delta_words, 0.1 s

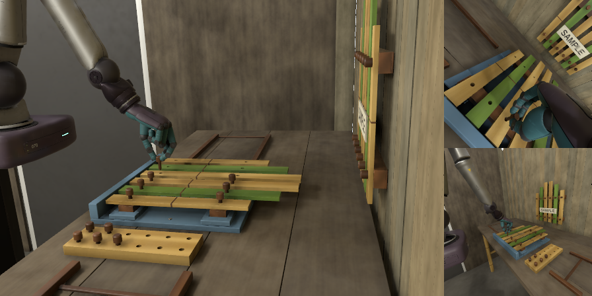R -175 273 987, -2 100 -2, 100 2 -3, 7, tips 15 36 124, 24 56 125, 6 59 125, -10 43 56, -22 42 51. Base. Camera 362, -1 26 97, 100 5 0

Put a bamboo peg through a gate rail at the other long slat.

R down 10 tipnear 1 close 7t502511496i499494498m500495498r500500500l500500500
